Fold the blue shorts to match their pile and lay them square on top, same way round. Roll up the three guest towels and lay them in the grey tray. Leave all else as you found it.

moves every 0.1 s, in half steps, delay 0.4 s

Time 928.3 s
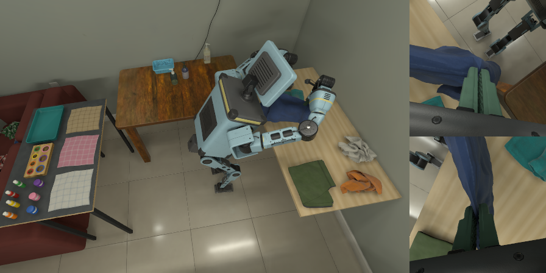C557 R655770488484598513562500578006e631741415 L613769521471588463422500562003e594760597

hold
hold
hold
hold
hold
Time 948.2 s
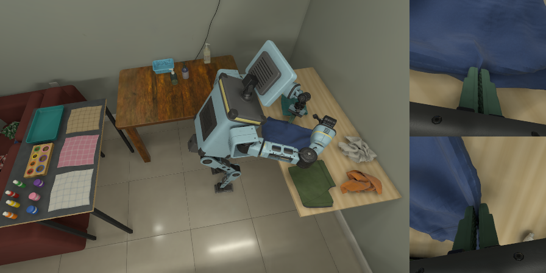C557 R686820464511595528575473561006e631768387 L653833498474592470424499565003e611783568

hold
hold
R500500500
hold
hold
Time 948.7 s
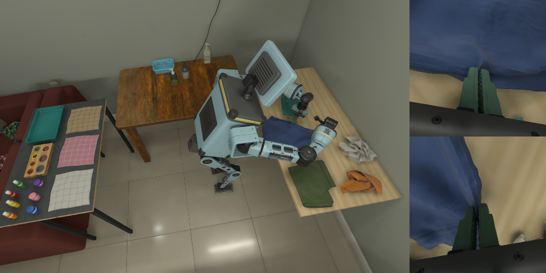C557 R693824464515595528571470563006e632770391 L658835498475592471424499565003e612783564

hold
L500502500
hold
hold
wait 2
R513508502499500496500 L508500501500500497500
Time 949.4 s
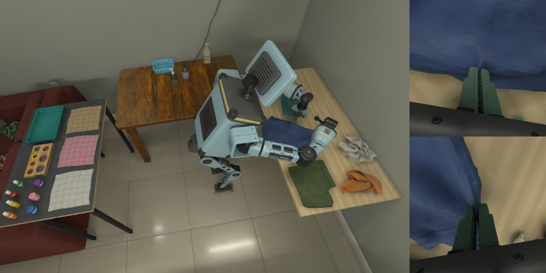C557 R693825464515595528571470563006e632770391 L658835498475592471424500565003e612783564

R524518503499498493500 L518500500
R527522503499496493500 L523502501501500499500
R527520503499496493500 L524506503503500497500
R525516502499498493500 L521506503
R524516503500498494500 L521506503
R522516504500496494500 L521506503501500499500
R523516501500496494500 L521506503503500497500
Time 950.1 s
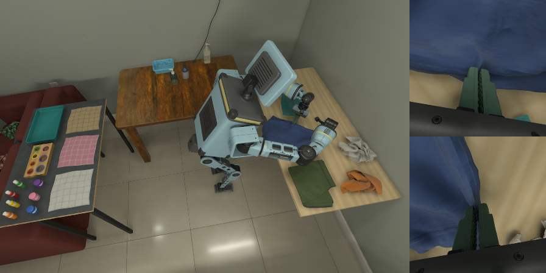C557 R697828465518594528569468564006e633772394 L661835498476593471424500565003e613783562

R523516501499498493500 L521504503
R521514503498498494500 L520504504
R521514503499498496500 L518504503501500499500
R518512503499498496500 L517504501
R510508502 L510502502
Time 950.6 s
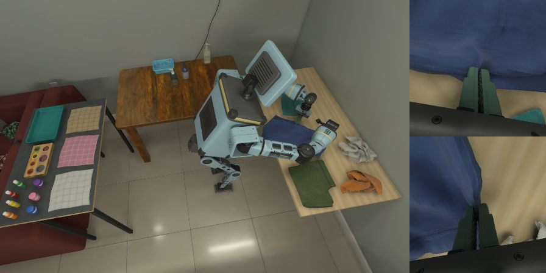C557 R703832466522593529566464566006e633775398 L667837499477594473424500565003e615782556

R503504500
R500500500501500499500
hold
hold
hold
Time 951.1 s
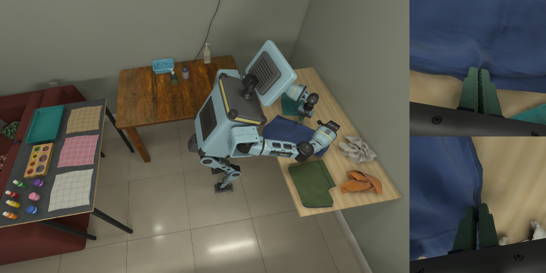C557 R708836466525593528563462568006e634776403 L671838500478594474424500565003e616782551

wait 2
R500502500
R503510500 L503504500
R506518500 L505510503
R510524502 L504514504
R510524502 L504514504
R507522499 L504512504
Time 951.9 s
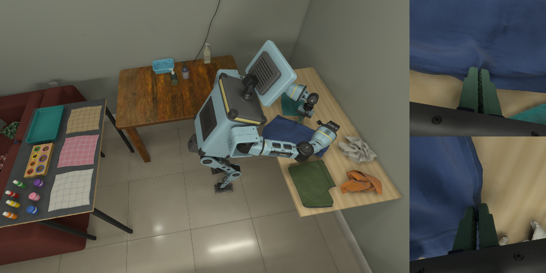C557 R708836466525592529563462567006e634777402 L671838500478594474424500565003e616782552

R504516499500500500510 L503508503
R503508500500500500508 L501506501
hold
hold
R500500500500500500514
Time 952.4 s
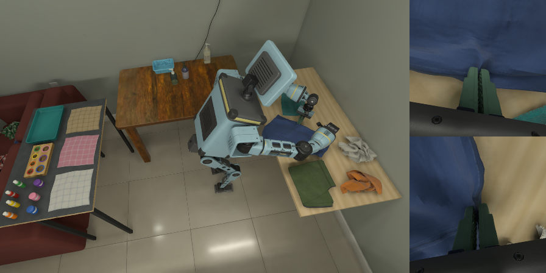C557 R710842467525592529563462567006e634780406 L672841501478594474424500564003e616783550

R504498502
R507494505500500500521
R507484507
R505474506
R501464501
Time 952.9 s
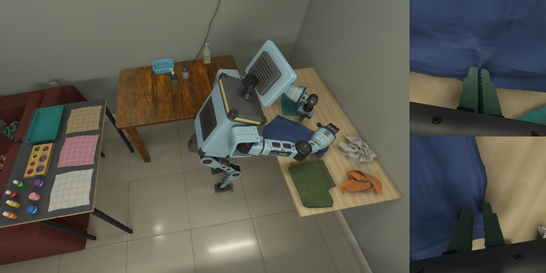C557 R710843467525592529563462567021e634780407 L672842501478594474424500564003e616783550

R497454497
R491446492
R486446491500500500503
R491466492
hold
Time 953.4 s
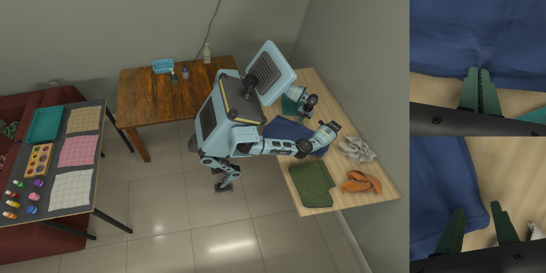C557 R711836468525592529563462567035e634778408 L672842501478594474424500564003e616783550

hold
hold
hold
hold
hold
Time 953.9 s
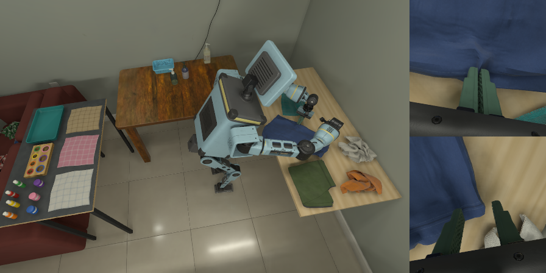C557 R709827466525592529563462567038e634773403 L672842501478594474424500564003e616783550

hold
L500500503 B500499500
L501500507 B500497500
L501500510 B499495500
L499500514 B499493500
L499500517 B499492500
L500500521 B499490500
L500500524 B498488500
L501500526 B498487500
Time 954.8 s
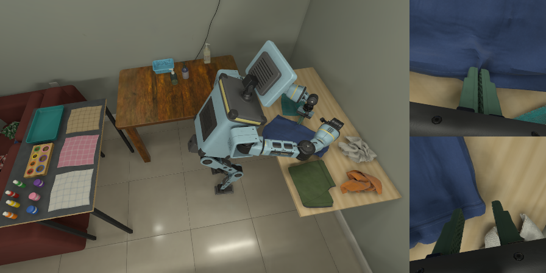C557 R709827465525592529563462568038e634773402 L673842501478594474424500565003e616783550

L500500527 B498486500
L500500530 B498486500
L501500531 B498485500
L501500531 B498484500
L500500530 B498484500
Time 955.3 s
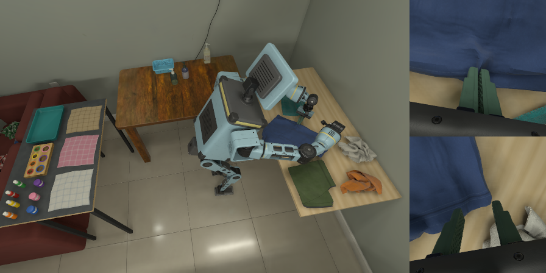C557 R709827459525592529563462568038e634773396 L672842501478594474424500564003e615783548

L498500531 B498485500
L500500530 B499486500
L501500531 B499486500
L500500527 B498487500
L500500524 B498488500
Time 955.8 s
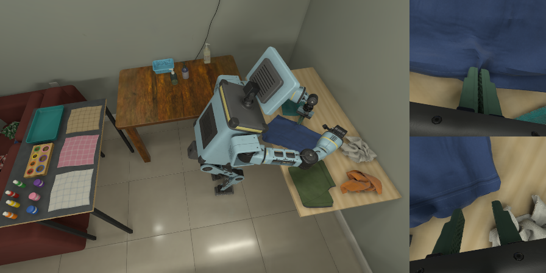C557 R709827450525592529563462567038e634773387 L672842501478594474424500564003e613783545

L499498523 B498489500
L500500518 B499490500
L500500516500502500500 B499492500
L501500513 B499494500
L499500508 B500497500
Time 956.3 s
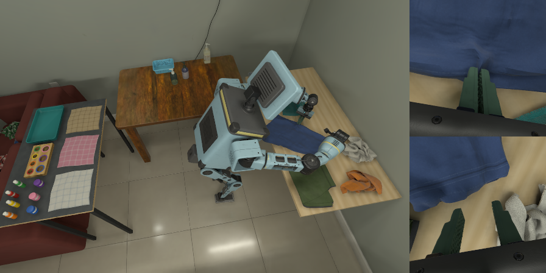C557 R710827443525592529563462567038e634773380 L672842501478594474424500565003e612783542

L501500504 B500499500
hold
L500500500
hold
hold
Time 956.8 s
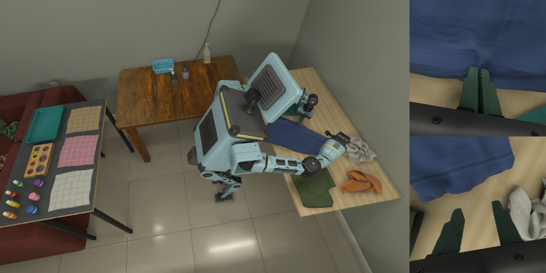C557 R709827439525592529563462567038e634773376 L672842501478594474424501565003e612783540

hold
R494494500501504504500
R489490499501508507500
R489486499502510509500
R487488501504510510500
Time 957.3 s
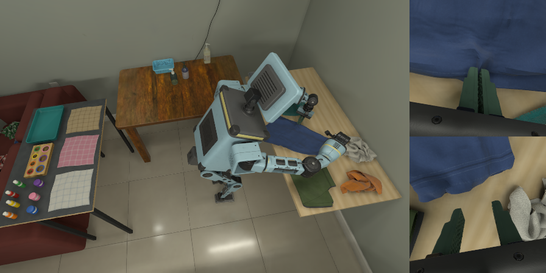C557 R710827439525592529563462567038e634773376 L672842501478594474424501565003e612783540

R484486500504512510500
R483488499504512510500
R482486500504512510500
R480488502502512511503
R480486502502514511500
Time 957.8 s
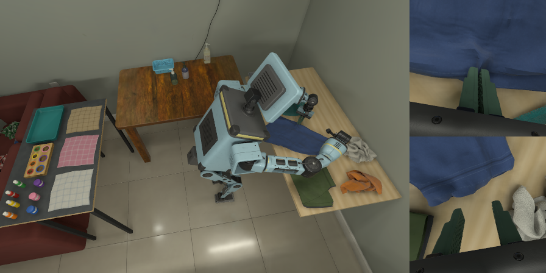C557 R706824439520594529572466560038e634771375 L672842501478594474424501565003e612783540

R477486501503514513500
R476486503505514512500
R473488503505514512500
R473488503505516514500
R471490504505516514500
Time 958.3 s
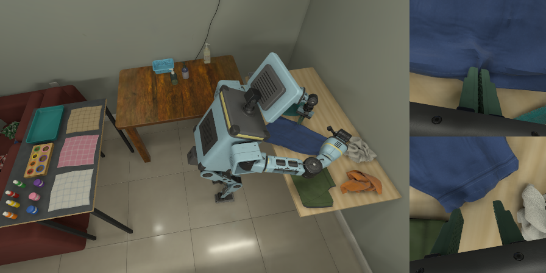C557 R701821439515595529581472551041e634769373 L672842501478594474424501565003e612783540

R469492504505516514500
R467492502505516514500
R466492504503516516500
R464494505503516516503
R466494506506516516500
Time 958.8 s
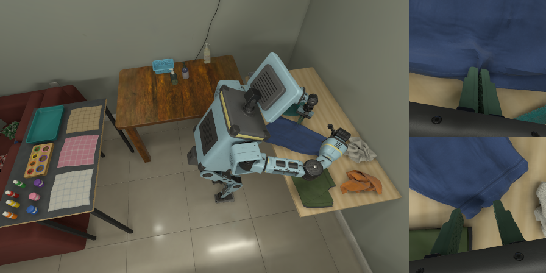C557 R694817440507595531591481537041e634768370 L672842501478594474424501565003e612783540

R464496505506518516500
R461498505505518514500
R464498505505518512500
R463500506505520506500
R460502506506522500500
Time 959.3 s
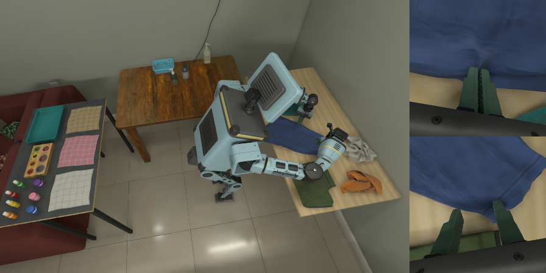C557 R683815441498593536598495519043e632769364 L672842501478594474424501565003e612783540

R458504507506524500500
R457504509506524500500
R455506510504522499503e488496471
R454508508504522499500e486496469
R454508508504524499500e489500475
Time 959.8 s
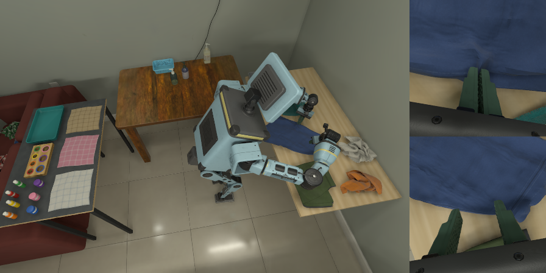C557 R673815442500592540600499501044e630770357 L672842501478594474424501565003e612783540

R454510508506524500500e490502480
R454510508506522500500
R453510510504522499500
R455512510504522499500
R458512510506520500503
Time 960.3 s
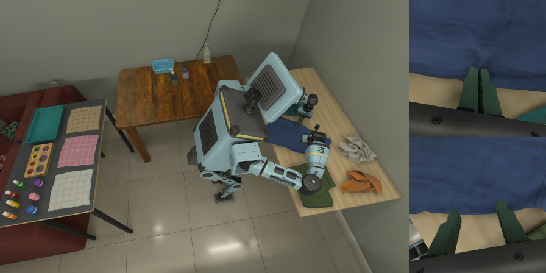C557 R660817445511590543598499479047e627770349 L672842501478594474424501565003e612783540

R457512509506520500500
R458512510504520499500
R461512510504518499500
R463514509503516500500
R464516508501514499500
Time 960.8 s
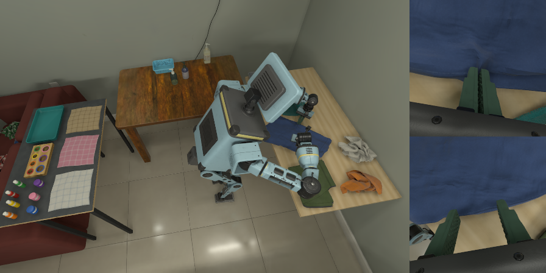C557 R648820447520588544591500459050e625771346 L672842501478594474424501565003e612783540

R465518509501512499500e506512513
R465522509501510499500e506514516
R468522509501510499500e506518516
R470522508503510500500
R471522507501510499500
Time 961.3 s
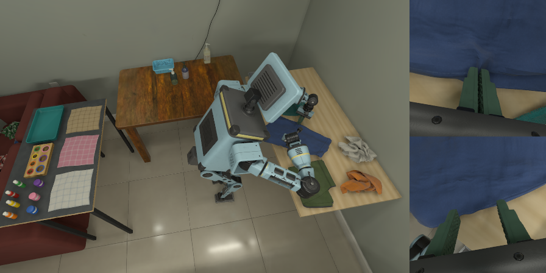C557 R636825450529586543583500444050e626776349 L672842501478594474424501565003e612783540

R473522508501508499500
R475520508501508499500
R486512505
hold
hold
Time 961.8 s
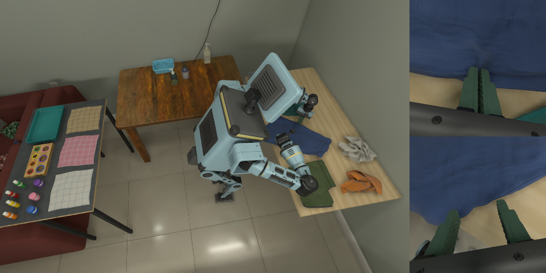C557 R629830452533585541578500437050e627780353 L672842501478594474424501565003e612783540

hold
R505500506497500503500
R511502512496502504503
R515504516496502504500
R515504516496502504500
R516506518494502505500
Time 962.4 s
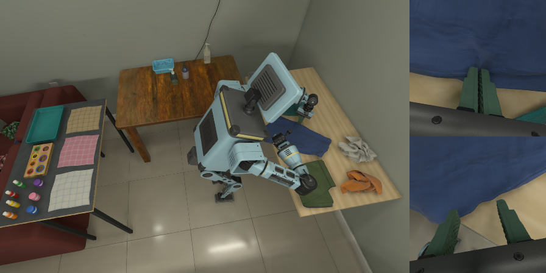C557 R626832453535585541576500435050e627784355 L672842501478594474424501565003e612783540

R516508518495502507500
R516512518495502507500
R516514518494504505504e510494529
R516514518493504507500
R516514518493502507505
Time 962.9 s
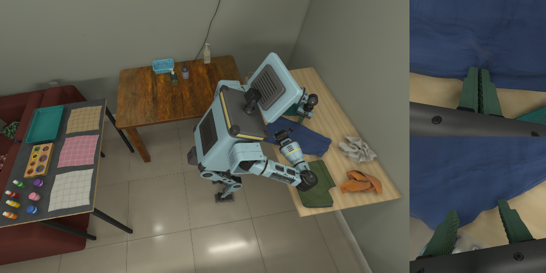C557 R630833457532588536575500434053e630783361 L672842501478594474424501565003e612783540

R516516515494502505500
R512516513494502505500
R511516512494502505500
R512518511496502504500
R511520509496502504500
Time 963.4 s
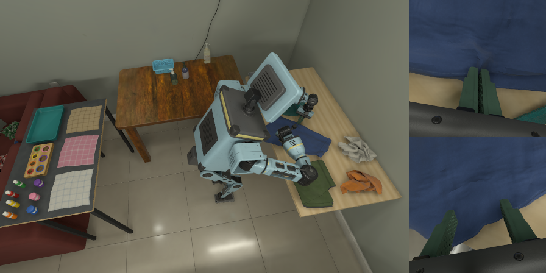C557 R634837462527592529573500432058e632783369 L672842501478594474424501565003e612783540

R508520509496502504500
R505520506497502503500
R504518504497502503500
R504510502
hold
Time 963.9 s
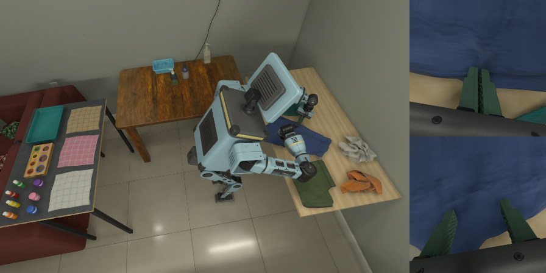C557 R637843465523594524572500431058e633785376 L672842501478594474424501565003e612783540

hold
hold
R500502500
R501504501
R501506501
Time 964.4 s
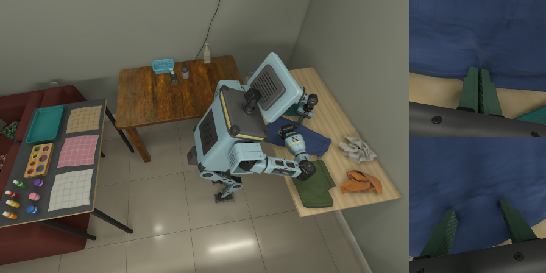C557 R638846466521595522571500430058e633786377 L672842501478594474424501565003e612783540

R500508500500498500500
R500508500
R500506500
R500506500
hold
hold
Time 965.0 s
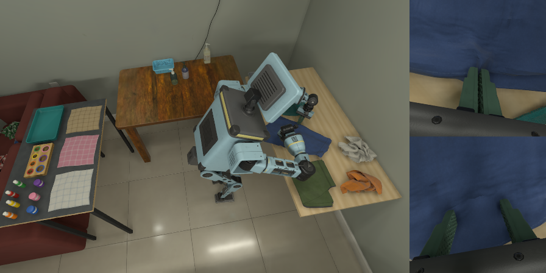C557 R638847466521595522572500430058e632786377 L672842501478594474424501565003e612783540

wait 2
R500504500
R500506500
R500508500
R500508500
R500508500500500500500
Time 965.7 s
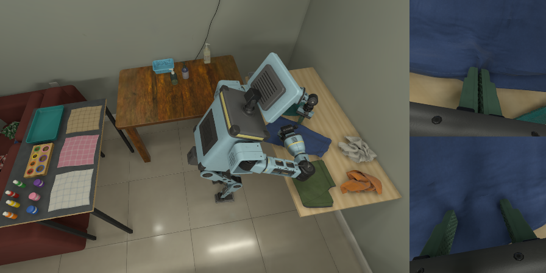C557 R639848466521595522572500430058e632787377 L672842501478594474424501565003e612783540

hold
hold
R500506500500500500494
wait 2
R500508500
R500508500500500500495
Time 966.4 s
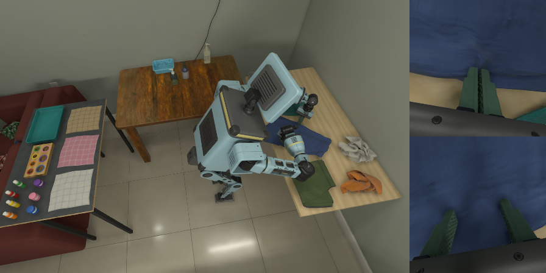C557 R639848466521595523572500430057e632788377 L672842501478594474424501565003e612783540

hold
hold
hold
R501506499499500501494
hold
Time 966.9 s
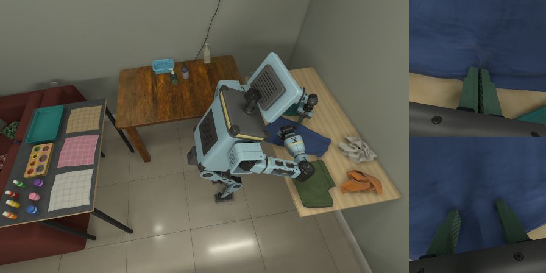C557 R638848466522595523572501430048e632788377 L672842501478594474424501565003e612783540

R500508500
hold
R500508500500500500495
hold
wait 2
R500506500500500500494
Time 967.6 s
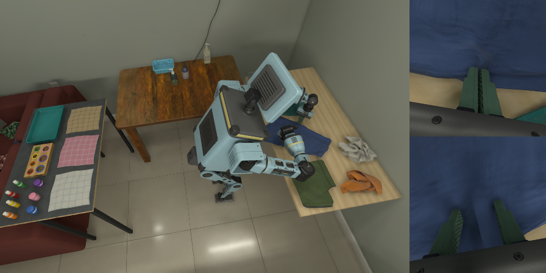C557 R638848466521595523572501430043e632788377 L672842501478594474424501565003e612783540

hold
R501508499
hold
R500508497497502500494
hold
hold
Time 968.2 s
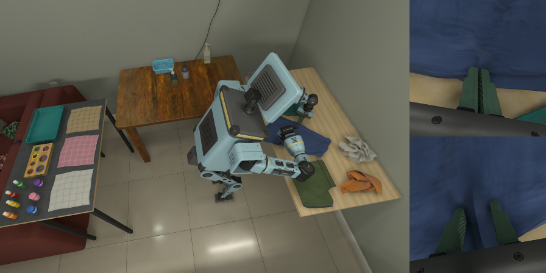C557 R638848467521595523572501431034e632788377 L672842501478594474424501565003e612783540

hold
R501506499500500500494
hold
R499508499
hold
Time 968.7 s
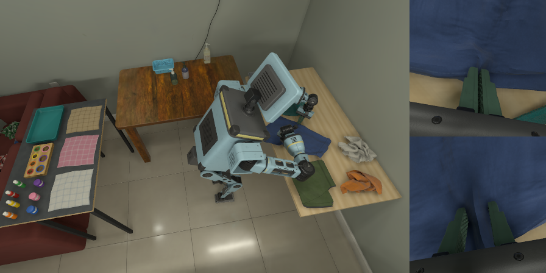C557 R638848466522595522571500430029e632788377 L672842501478594474424501565003e612783540

R501508499499500501493
hold
hold
hold
R500508497500500500491
